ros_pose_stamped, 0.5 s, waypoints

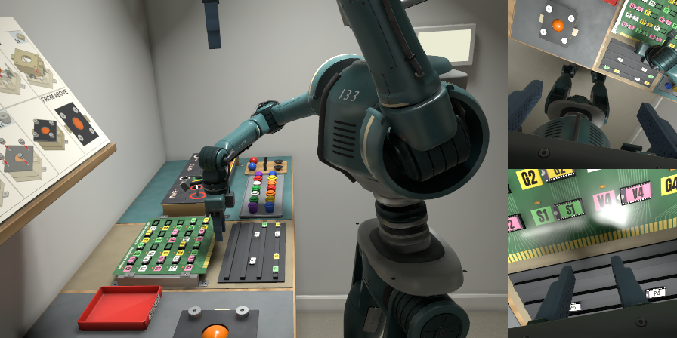R 390 -226 929, 1 0 -100, -15 -99 0, 43. L 353 0 1438, 0 0 -100, 0 -100 0, 110. Base. Camera 339 830 1482, -5 -94 -34, -100 7 -7
right_pose: {position: {x: 0.3903, y: -0.2260, z: 0.9288}, orientation: {x: -0.997, y: 0.073, z: -0.005, w: 0.001}}
right_gripper: {position: 0.0425}
left_pose: {position: {x: 0.3530, y: 0.0000, z: 1.4381}, orientation: {x: 1.000, y: 0.000, z: 0.000, w: 0.001}}
left_gripper: {position: 0.1100}
base: {forward: 0.0000, left: 0.0000, turn_left: 0.000}

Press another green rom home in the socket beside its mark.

right_pose: {position: {x: 0.3040, y: -0.3099, z: 0.9288}, orientation: {x: -0.997, y: 0.073, z: -0.001, w: 0.003}}
left_pose: {position: {x: 0.3529, y: -0.0003, z: 1.4380}, orientation: {x: 1.000, y: 0.000, z: 0.000, w: 0.000}}
base: {forward: -0.0005, left: 0.0006, turn_left: 0.001}
